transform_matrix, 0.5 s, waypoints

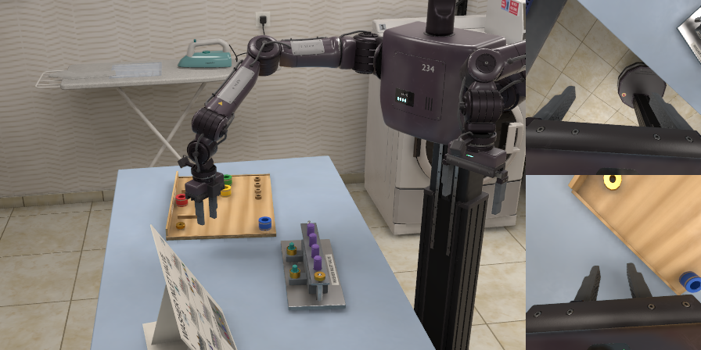R 581 -355 950, -1 1 -100, -99 -15 1, 39. L 400 345 1196, 0 0 -100, 0 -100 0, 110. Base. Camera 1603 1032 1861, -60 -68 -42, -74 67 -2
right matrix: 0.149 -0.989 -0.007 0.581 -0.989 -0.149 0.006 -0.355 -0.007 0.006 -1.000 0.950; gripper: 0.039
left matrix: 1.000 0.000 -0.001 0.400 0.000 -1.000 0.000 0.345 -0.001 0.000 -1.000 1.196; gripper: 0.110
base: 0.000 0.000 0.000

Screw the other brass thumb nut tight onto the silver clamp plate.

right matrix: 0.376 -0.927 -0.005 0.588 -0.927 -0.376 0.004 -0.466 -0.005 0.003 -1.000 0.916
left matrix: 1.000 0.000 -0.002 0.400 0.000 -1.000 0.000 0.344 -0.002 0.000 -1.000 1.197
